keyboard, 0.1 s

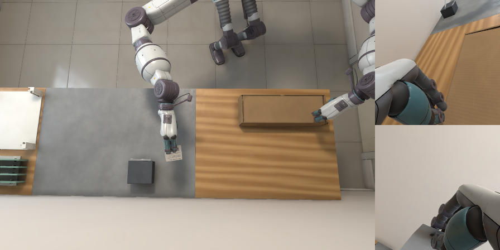R -94 1033 100, -2 74 -67, -1 -67 -74, 0, tips 21 51 152, 33 66 154, 9 68 154. L 587 1093 262, 0 100 0, 78 0 63, 0, tips 22 -51 153, 34 -66 154, 9 -64 155. Base. Camera 1234, -2 98 19, 100 2 0

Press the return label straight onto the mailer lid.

R> d22 r1 w7
